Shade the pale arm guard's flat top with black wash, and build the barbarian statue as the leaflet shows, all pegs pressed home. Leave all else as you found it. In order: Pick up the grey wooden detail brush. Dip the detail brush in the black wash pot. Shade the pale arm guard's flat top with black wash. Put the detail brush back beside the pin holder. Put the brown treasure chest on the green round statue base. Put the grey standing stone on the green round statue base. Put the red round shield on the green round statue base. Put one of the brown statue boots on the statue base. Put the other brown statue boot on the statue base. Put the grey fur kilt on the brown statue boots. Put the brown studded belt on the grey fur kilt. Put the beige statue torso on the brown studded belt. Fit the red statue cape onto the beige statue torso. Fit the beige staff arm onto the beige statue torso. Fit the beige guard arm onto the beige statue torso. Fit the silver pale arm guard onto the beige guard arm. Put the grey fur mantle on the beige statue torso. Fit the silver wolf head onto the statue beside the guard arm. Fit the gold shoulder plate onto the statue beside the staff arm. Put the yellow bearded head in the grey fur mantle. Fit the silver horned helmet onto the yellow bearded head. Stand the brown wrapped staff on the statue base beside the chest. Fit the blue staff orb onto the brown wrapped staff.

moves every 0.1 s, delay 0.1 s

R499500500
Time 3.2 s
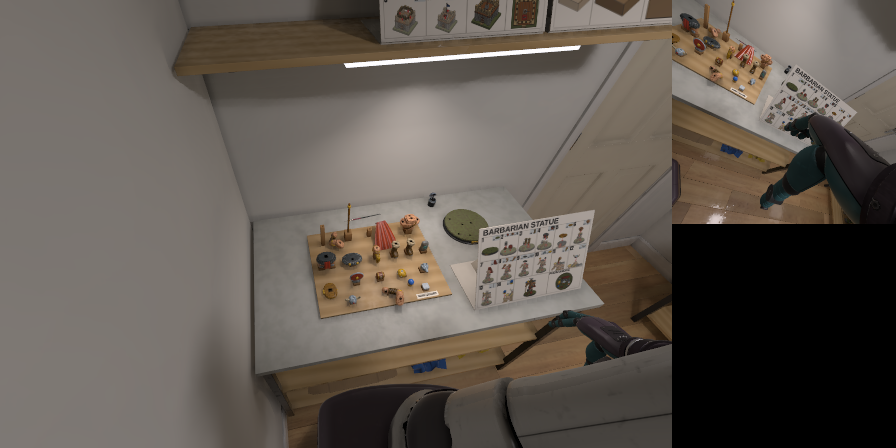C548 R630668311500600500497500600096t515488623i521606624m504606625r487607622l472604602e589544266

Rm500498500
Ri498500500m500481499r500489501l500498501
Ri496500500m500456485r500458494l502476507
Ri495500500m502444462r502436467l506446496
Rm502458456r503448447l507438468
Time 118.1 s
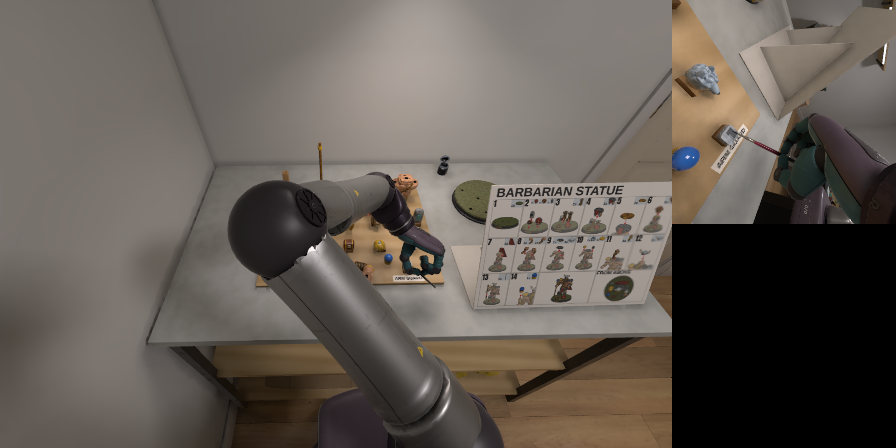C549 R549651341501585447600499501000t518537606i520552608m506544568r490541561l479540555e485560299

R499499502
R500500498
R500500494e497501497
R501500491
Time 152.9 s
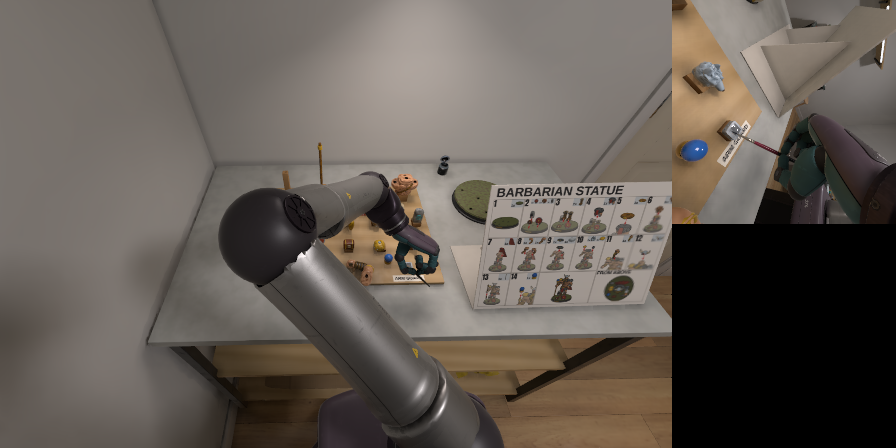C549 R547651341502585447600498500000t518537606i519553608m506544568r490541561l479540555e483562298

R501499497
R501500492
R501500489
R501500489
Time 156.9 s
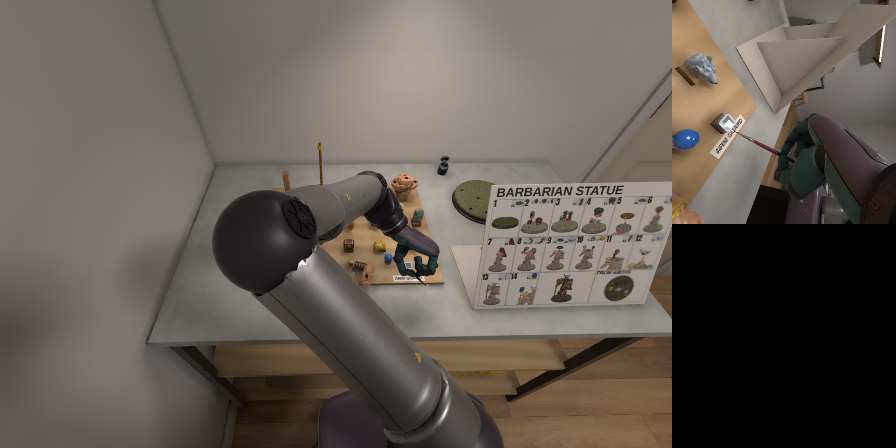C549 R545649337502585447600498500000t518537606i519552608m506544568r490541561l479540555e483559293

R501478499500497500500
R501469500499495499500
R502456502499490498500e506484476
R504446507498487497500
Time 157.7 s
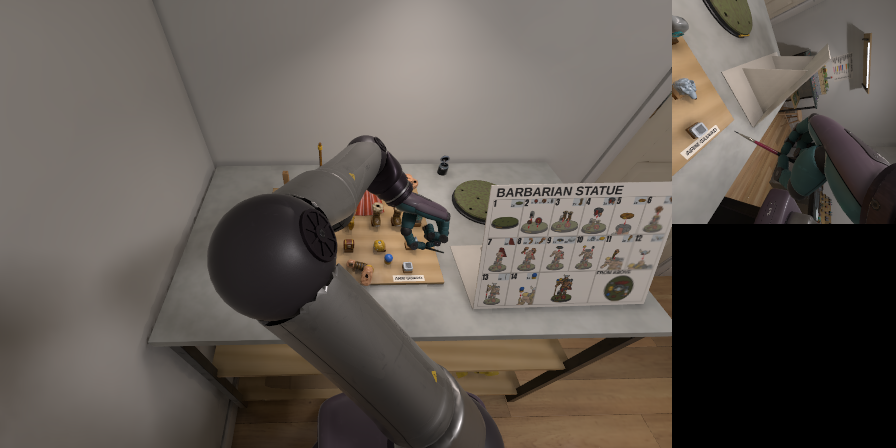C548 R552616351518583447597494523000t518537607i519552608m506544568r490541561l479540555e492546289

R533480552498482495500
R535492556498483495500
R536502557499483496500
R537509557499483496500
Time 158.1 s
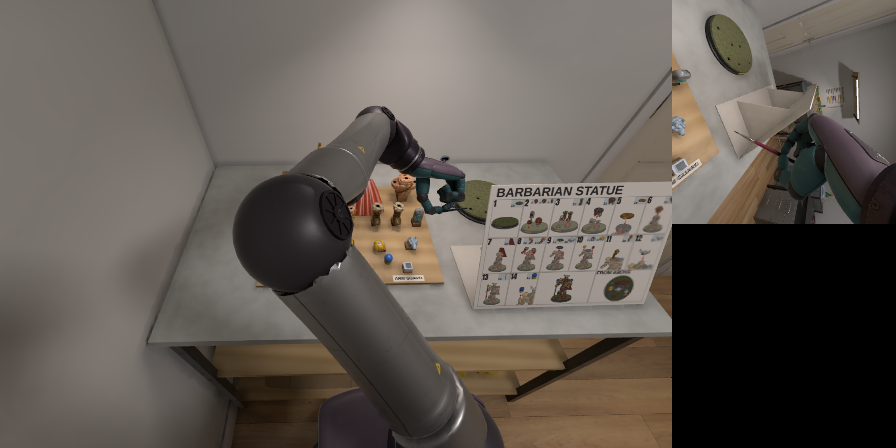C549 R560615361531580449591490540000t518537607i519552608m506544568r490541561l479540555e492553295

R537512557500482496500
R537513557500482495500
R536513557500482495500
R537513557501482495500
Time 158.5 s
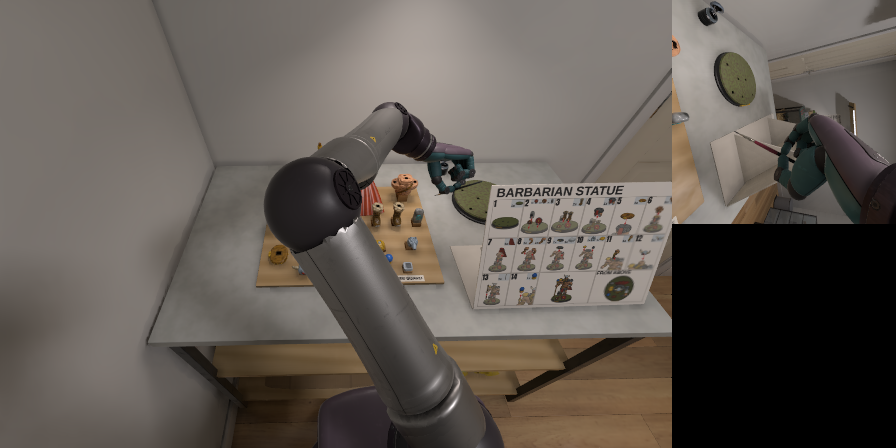C549 R572619381544578455581486557000t518537607i519552608m506544568r490541561l479540555e496559308

R537514557501482496500
R537514557501482496500
R537514556501482496500
R537513556502482496500
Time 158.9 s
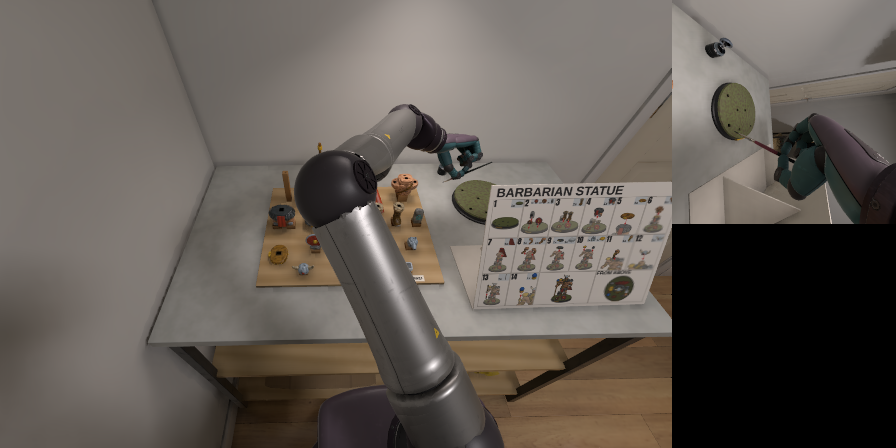C549 R585623400556575465567483572000t518537607i519552608m506544568r490541561l479540555e503566320

R537513556502482496500
R537513556502482496500
R537514556502482496500
R537514556502482496500
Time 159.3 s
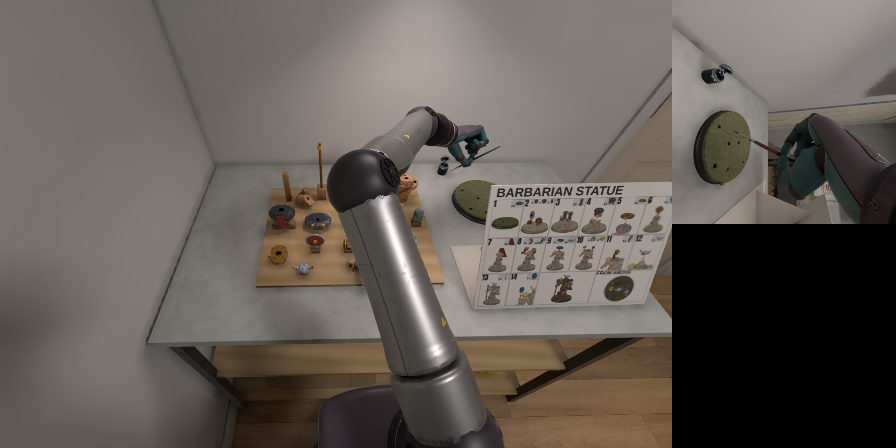C549 R597627420566572478551479584000t518537607i519552608m506544568r490541561l479540555e514574330

R536514555503483496500
R535513551503484496500
R529512543503486497500
R522512533502488498500
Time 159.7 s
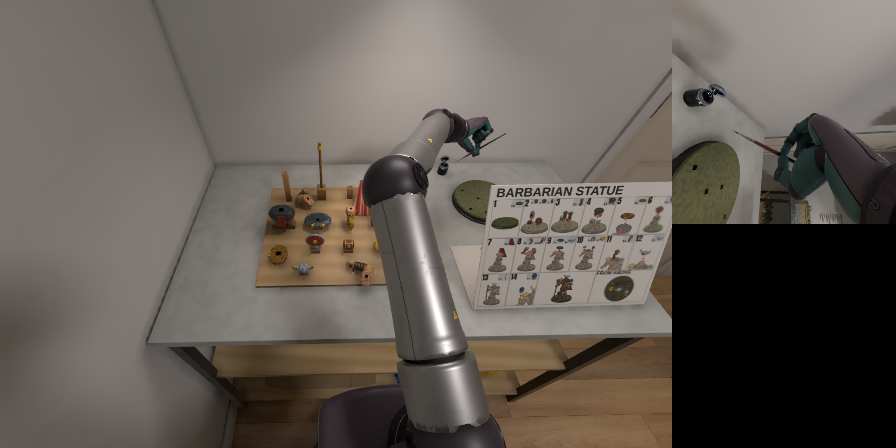C549 R609631438572569492533476591000t518537607i519552608m506544568r490541561l479540555e528583338

R511516523502490499500
R502522515502492499500
R495523510
R492520507
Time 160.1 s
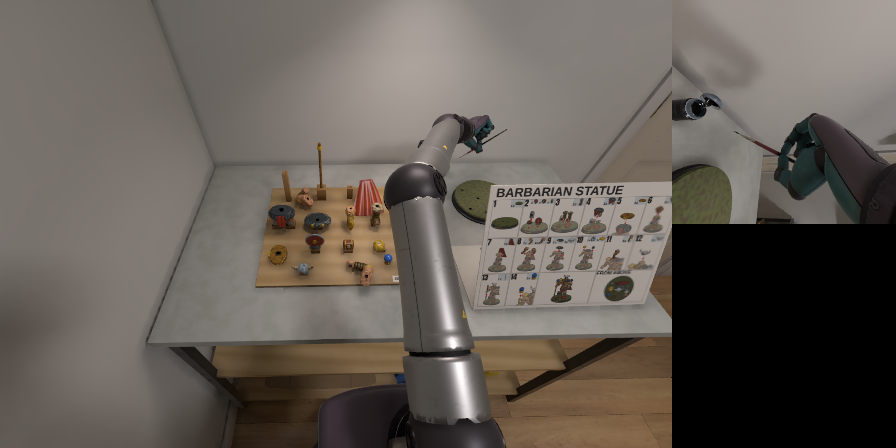C549 R612636447573568501523474594000t518537607i519552608m506544568r490541561l479540555e532589341

R493514505
R495509503
hold
hold
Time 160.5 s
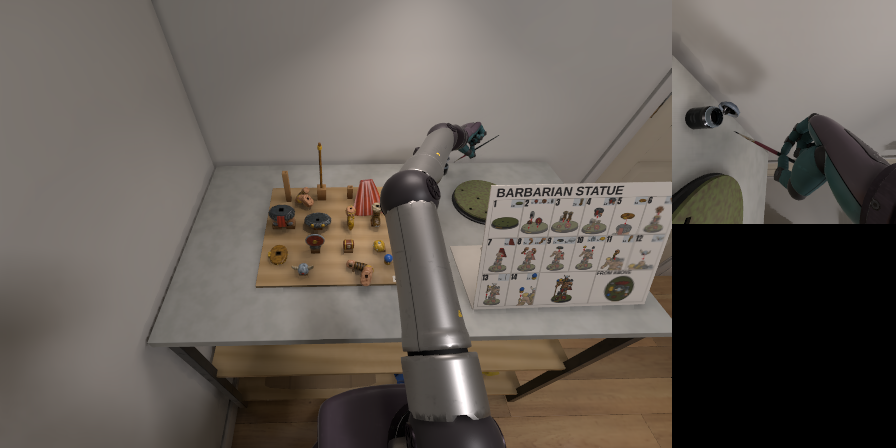C549 R610641449574568503521473594000t518537607i519552608m506544568r490541561l479540555e531592342

hold
R498503500501499501500
R496507502
R493511503
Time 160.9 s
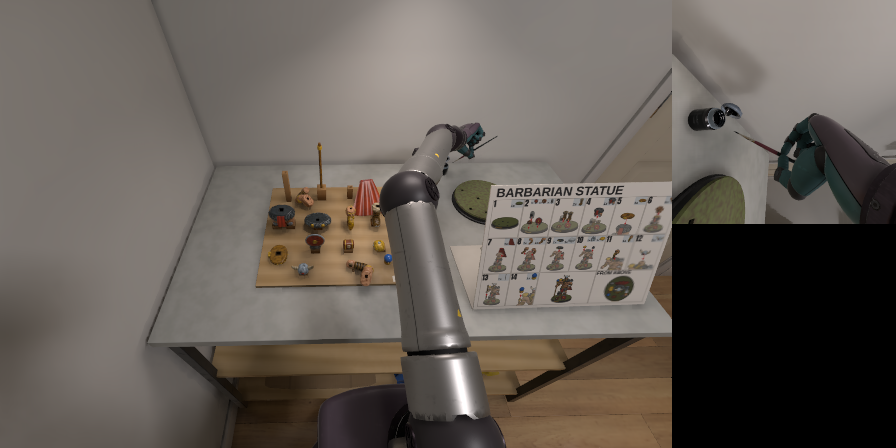C549 R610642449573568503521473594000t518537607i519552608m506544568r490541561l479540555e531593342

R492514505500499501500
R492515505
R492515506
R492514505
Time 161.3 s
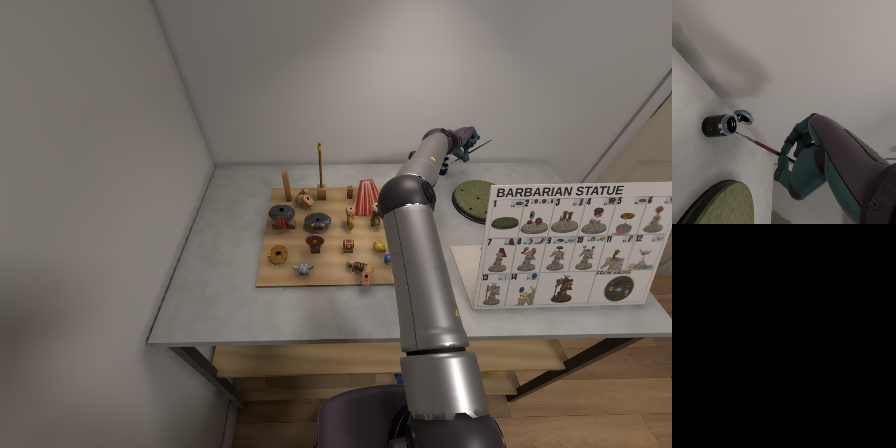C549 R607647451573569504520473594000t518537607i519552608m506544568r490541561l479540555e531596343

R492513505
R494510504
R496507502
hold
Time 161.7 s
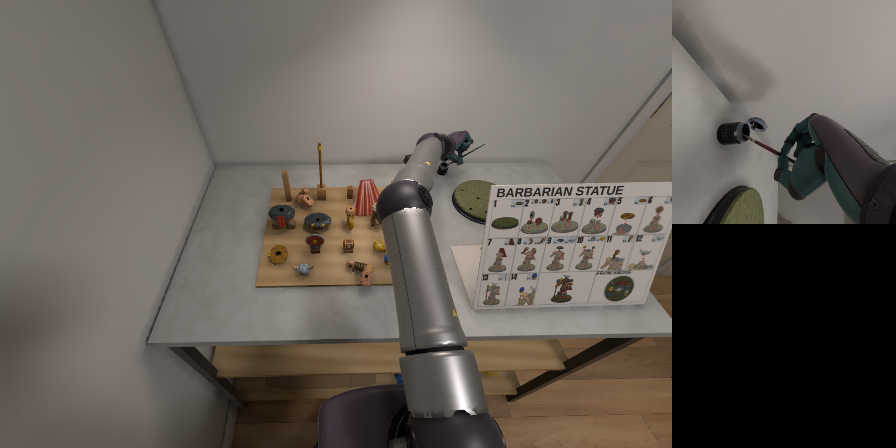C549 R605651453573569504520473594000t518537607i519552608m506544568r490541561l479540555e531600344

R500500499
R502495497
R505489495
R509482492
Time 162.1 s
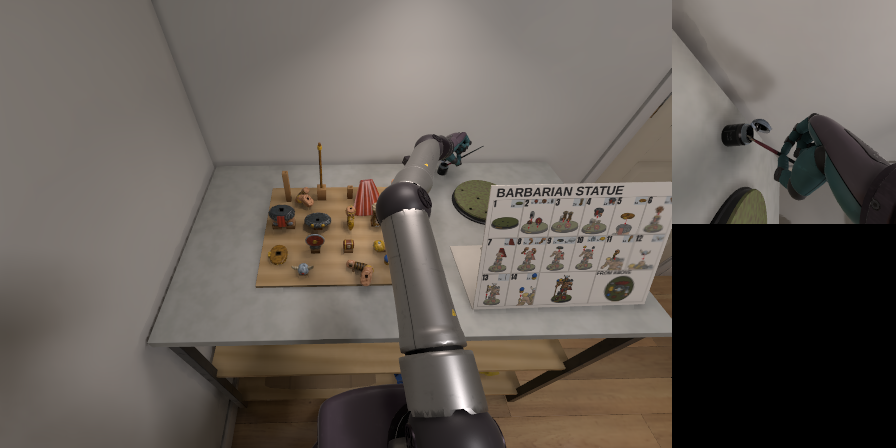C549 R605651453573569504520473594000t518537607i519552608m506544568r490541561l479540555e531599344

R512477489
R513474489500501501500
R512472488500503501500
R505475484499506501500
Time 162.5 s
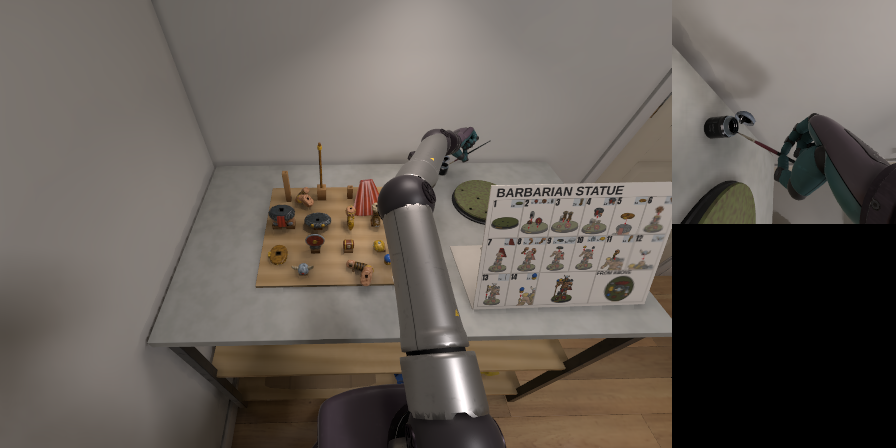C549 R608644450572569504521473594000t518537607i519552608m506544568r490541561l479540555e531592342

R497481478499508502500
R485486468498510502500
R478489458498512503500
R472490449498515503500
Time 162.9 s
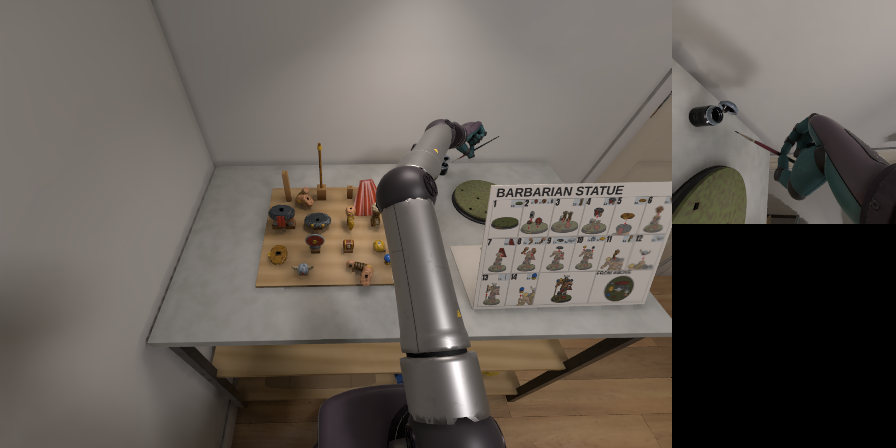C549 R605638440570571495532475592000t518537607i519552608m506544568r490541561l479540555e524585338

R469489444498517504500
R467490441498518504500t500503498i500498499
R466490440498518505500
R466490440498518505500
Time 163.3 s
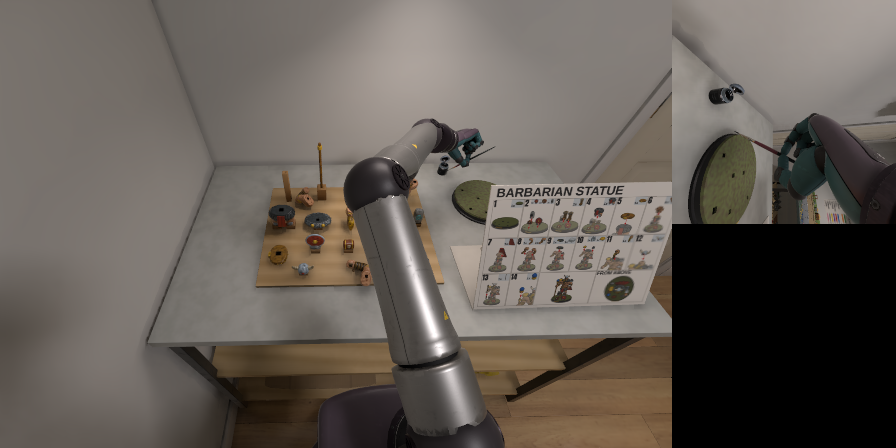C549 R595635421565574481550478584000t518537606i519553608m506544568r490541561l479540555e510576330

R467489440498518505500
R467490439498518505500
R467490439498518505500
R467490439498518505500
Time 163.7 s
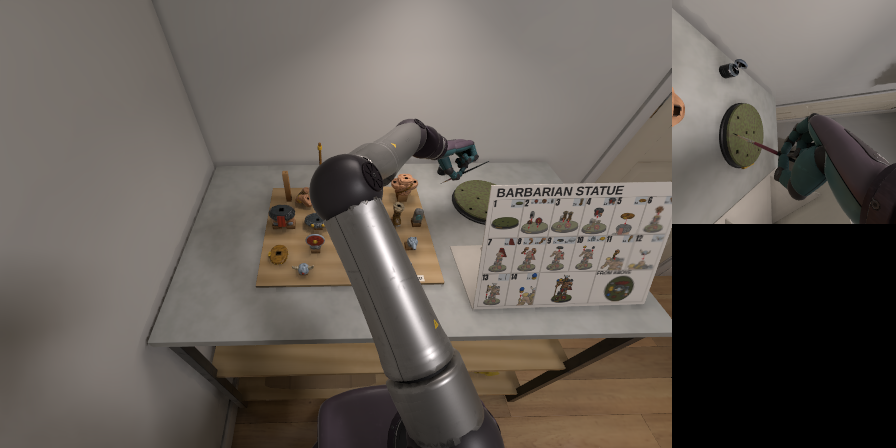C549 R584632403556577469565482574000t518537606i519553608m506544568r490541561l479540555e500568319

R467490439499518505500
R467490439499518505500
R468490439499518505500
R468490439499518505500
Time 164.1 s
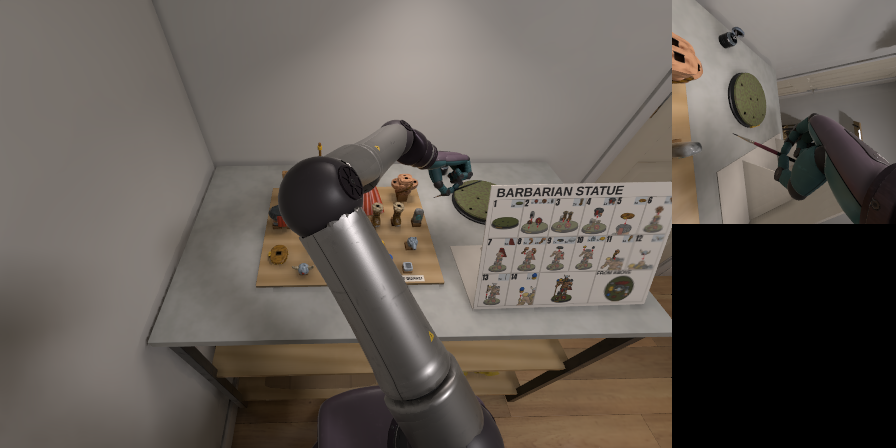C549 R571628380543580458580487558000t518537606i519553608m506544568r490541561l479540555e493560307

R468490439500518505500
R468490439500518505500
R468490439500518505500
R468490440500518505500
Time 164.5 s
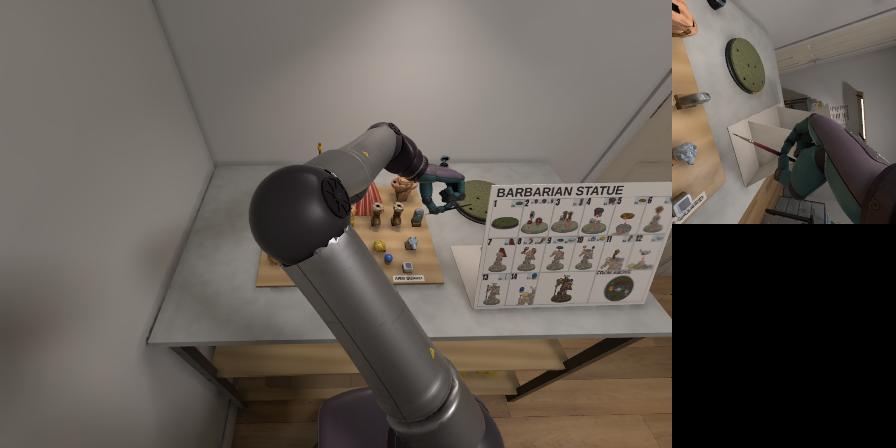C549 R561626363531582452590491543000t518537606i519553608m506544568r490541561l479540555e490553294

R469493441500517505500
R472503446501517505500
R477516453501516504500
R485533467501516504500
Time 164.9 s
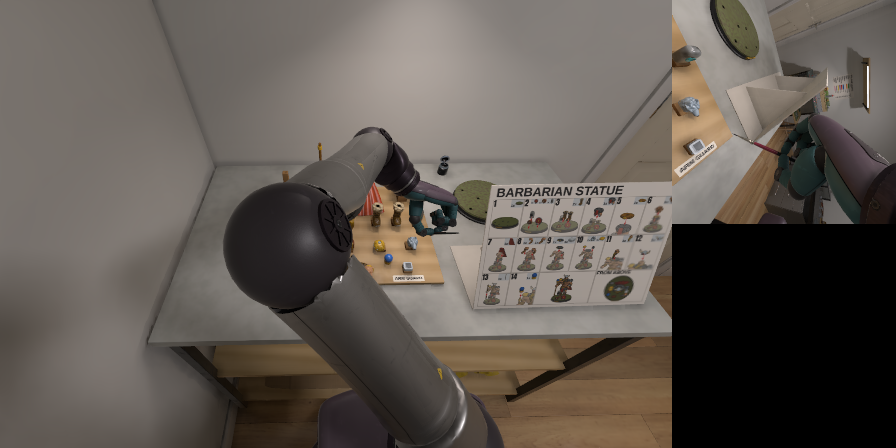C549 R550625344517584448597496525000t518537606i519553608m506544568r490541561l479540555e490548282

R492546481501515504500
R498548492501514504500
R501543497501511503500
R502532498501507502500
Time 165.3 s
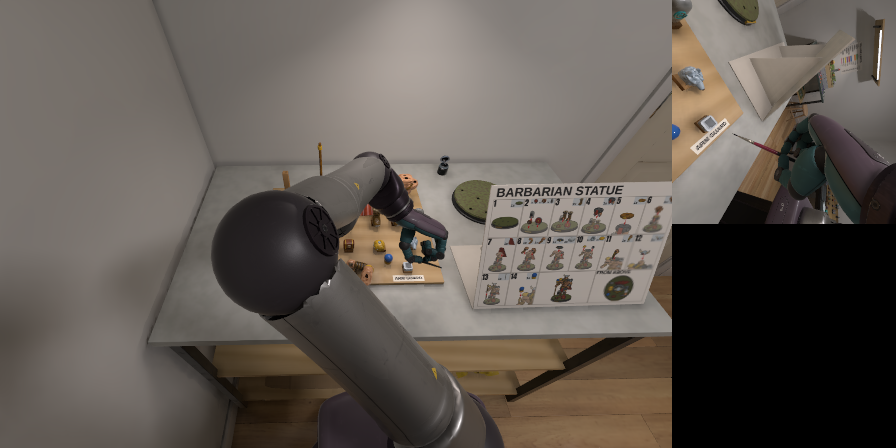C548 R549635343504585448600500508000t518537606i519553608m506544568r490541561l479540555e489550294

R501523498
R501514499
R501508500
R501504500
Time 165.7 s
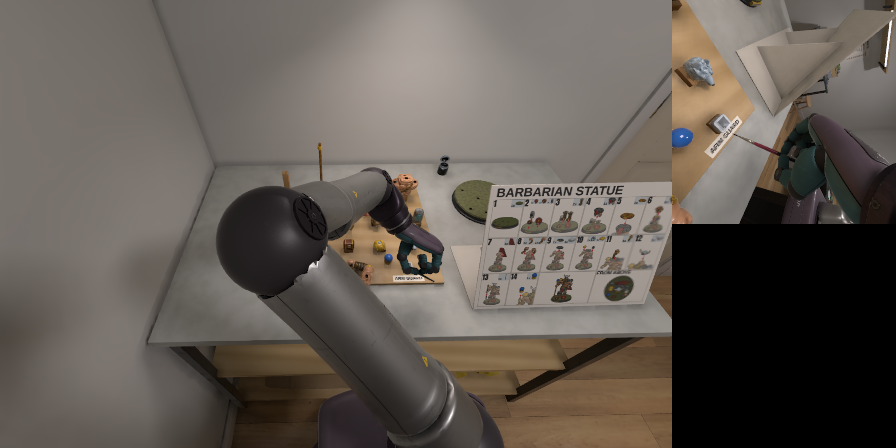C549 R546647337501585448600501504000t518537606i519553608m506544568r490541561l479540555e485556292

hold
hold
hold
R502501502
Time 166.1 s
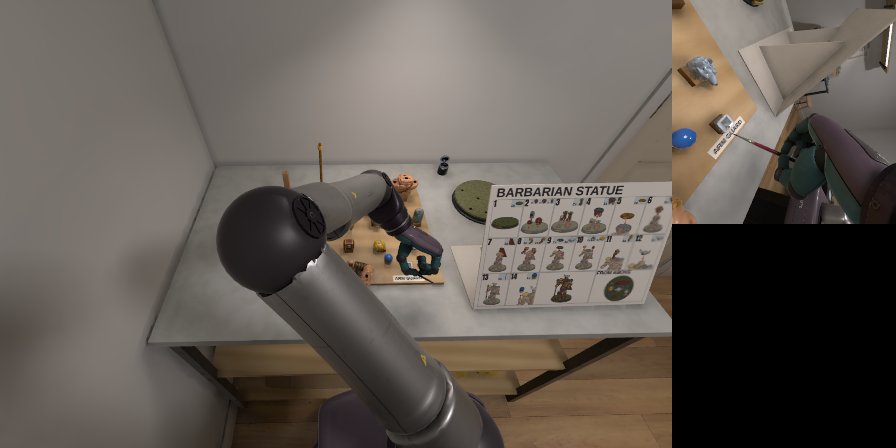C549 R546648337501585448600501504000t518537606i519553608m506544568r490541561l479540555e485557292

R503503504
R503505506
R503506505
R502506503
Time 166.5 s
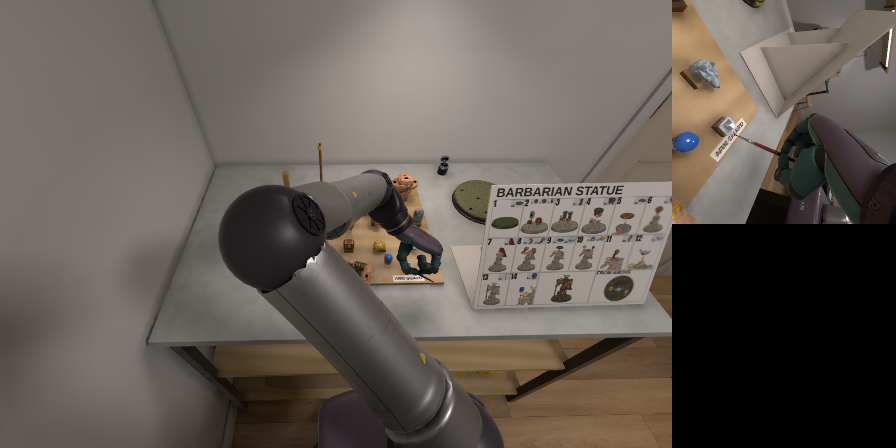C549 R547649339501585448600501504000t518537606i519553608m506544568r490541561l479540555e485558294

R502505501
hold
R501502499
hold
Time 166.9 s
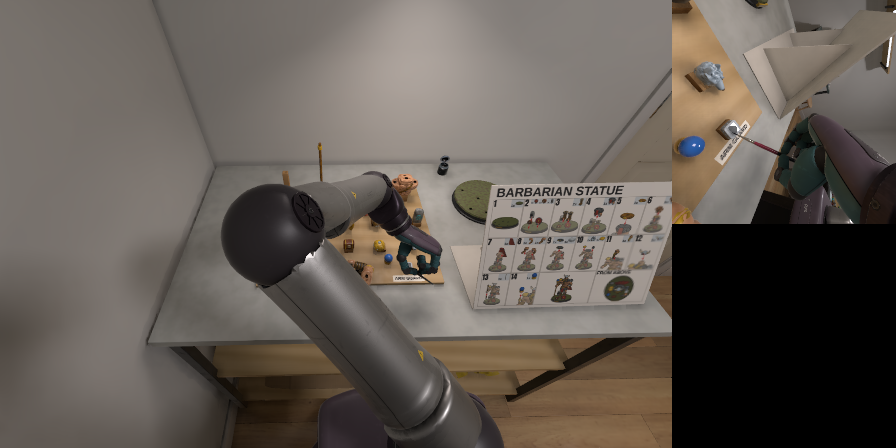C549 R547651340501585448600501504000t518537606i519553608m506544568r490541561l479540555e485559295

R501500499
hold
hold
R502500495
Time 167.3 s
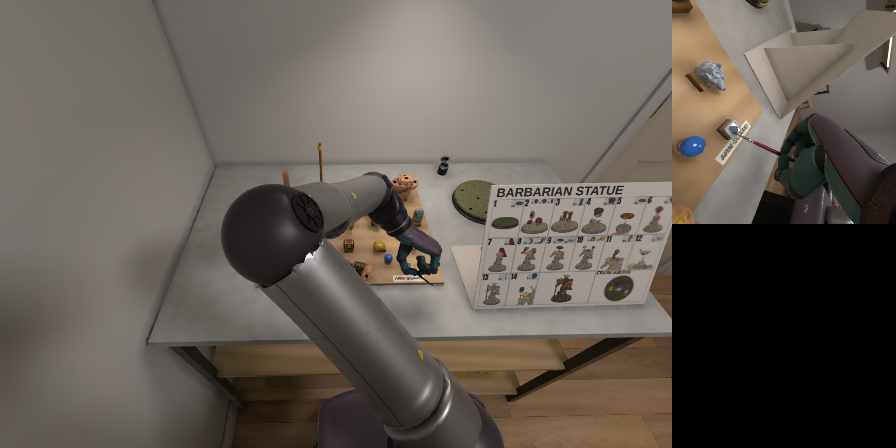C549 R547651340501585448600501504000t518537606i519553608m506544568r490541561l479540555e485559295

R502500491
hold
R502500496t501502499
R501500501
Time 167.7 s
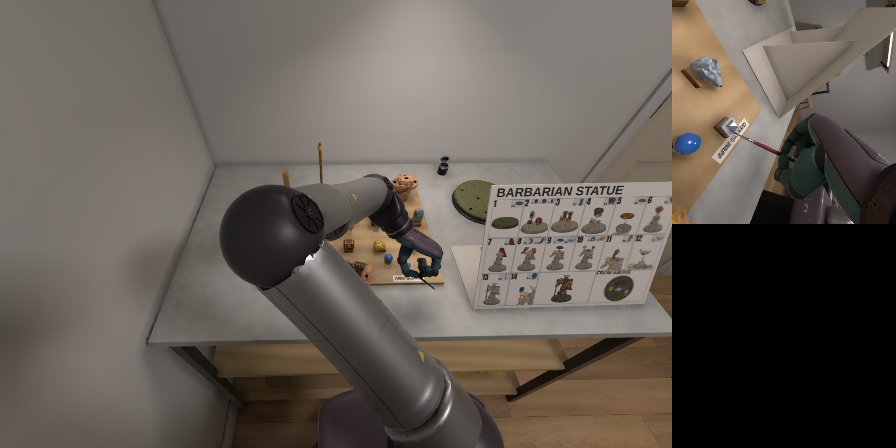C549 R548651338501585448600501504000t518537606i519553608m506544568r490541561l479540555e485558294

R501500502
hold
R501499498
R501499496
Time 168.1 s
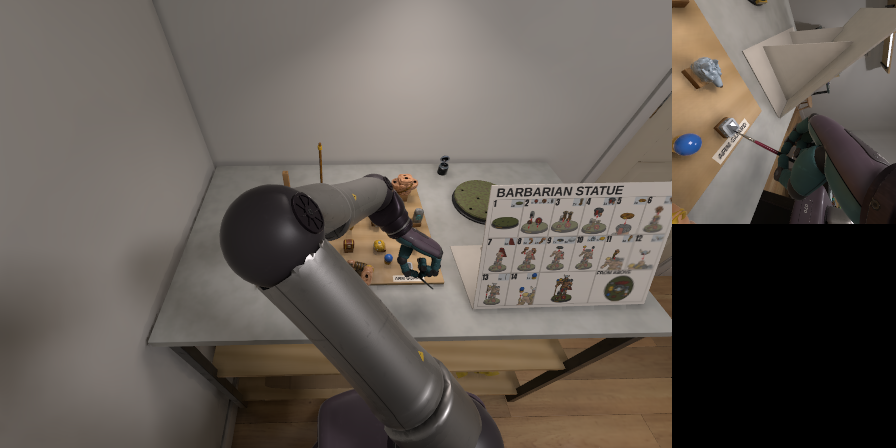C549 R548651338501585448600501504000t518537606i519553608m506544568r490541561l479540555e485558295

R501499495
R501500498
R500500500
R500500502
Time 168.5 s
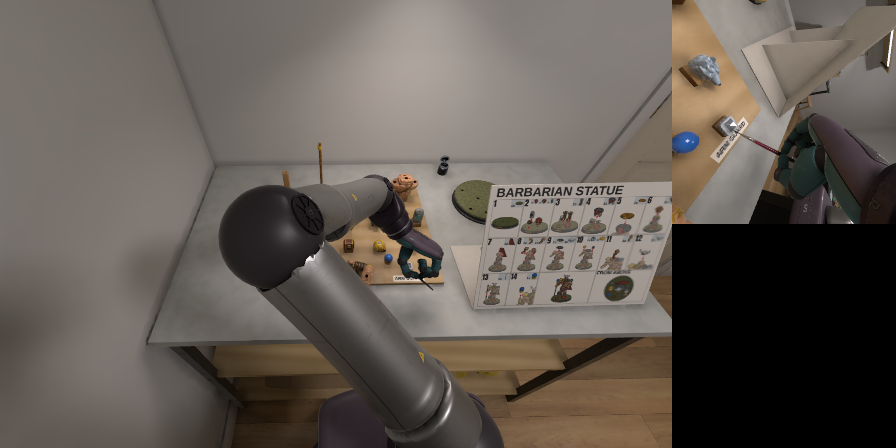C549 R548651338501585448600501504000t518537606i519553608m506544568r490541561l479540555e485558294

R500499502
hold
R501499498
R500500496
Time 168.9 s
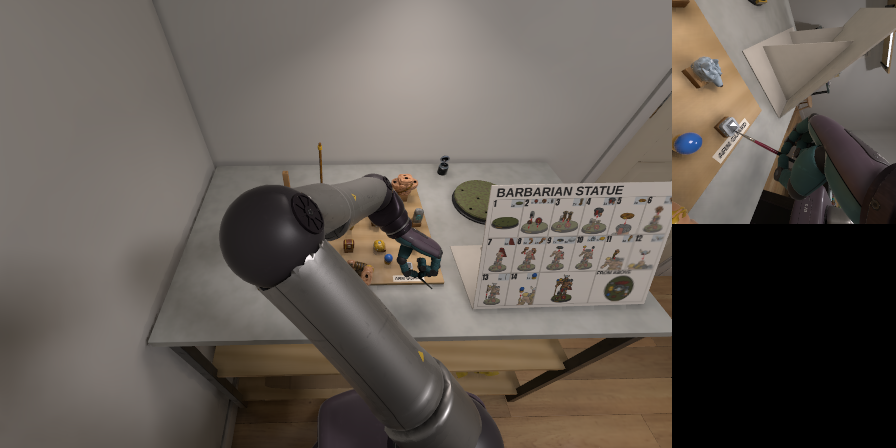C549 R547651338501585448600501504000t518537606i519553608m506544568r490541561l479540555e485558295

R500500496
R500500499
R500500503
R500500507
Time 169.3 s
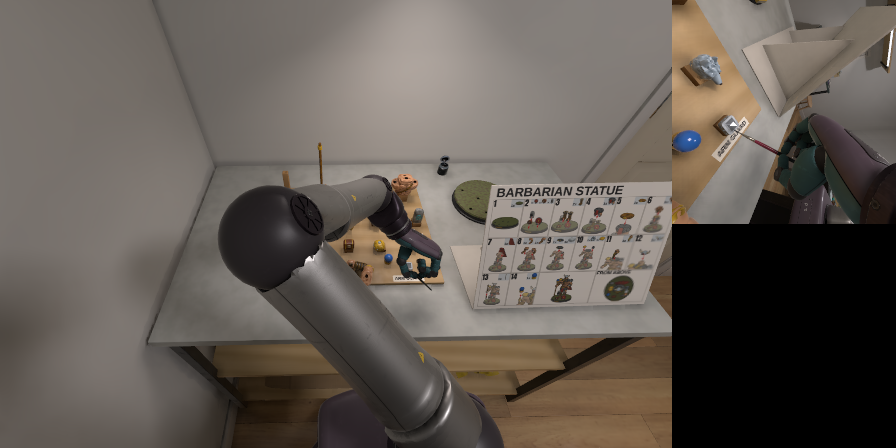C549 R547651338501585448600501504000t518537606i519553608m506544568r490541561l479540555e485558294

R501499509
R501499509t500502499i501497498
R501499507
R500500503
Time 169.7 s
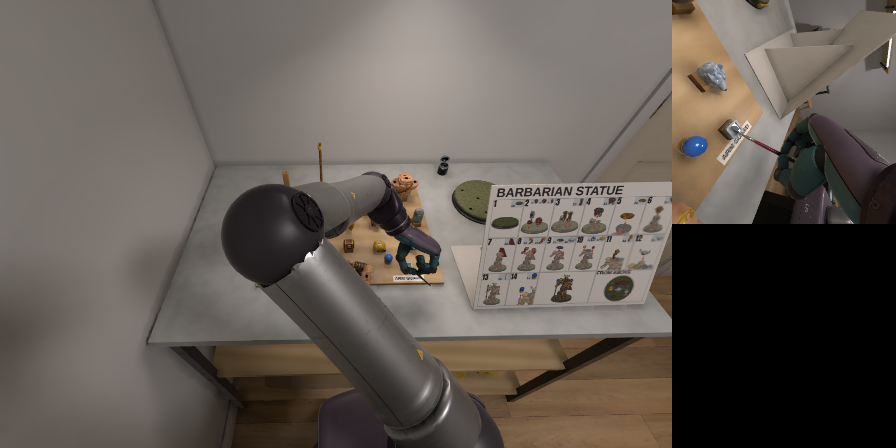C549 R547651341501585448600501504000t518537606i519553608m506544568r490541561l479540555e485559296

R501500497e497502499
R501500492
R501499489
R501499489
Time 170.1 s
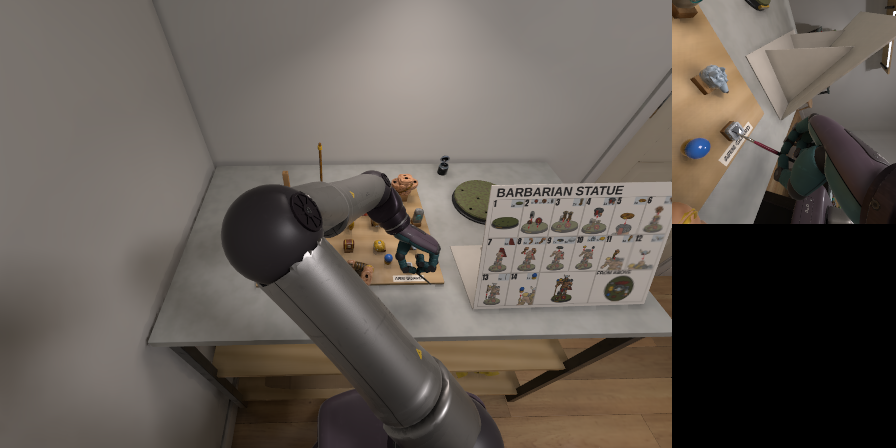C549 R547651340501585448600501504000t518537606i520553608m506544568r490541561l479540555e484559295

R501499490
R501500496
R500500502
R500500507
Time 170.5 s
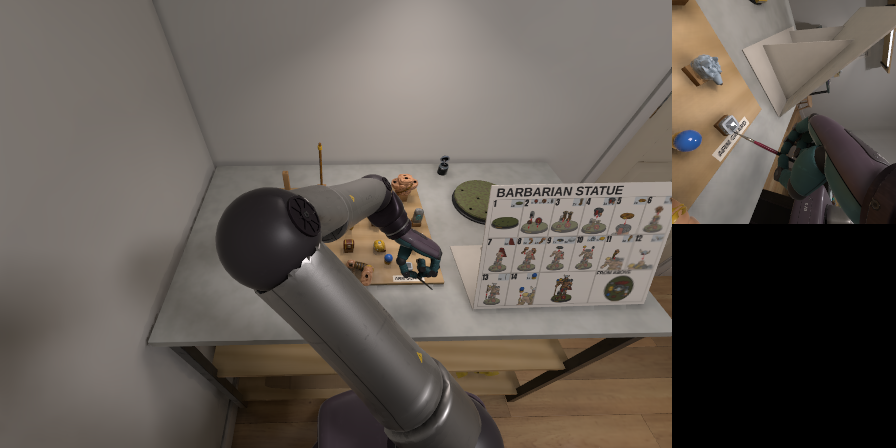C549 R547651338501585448600501504000t518537606i520553608m506544568r490541561l479540555e484559294

R500500509
R501500509
R501499508
hold
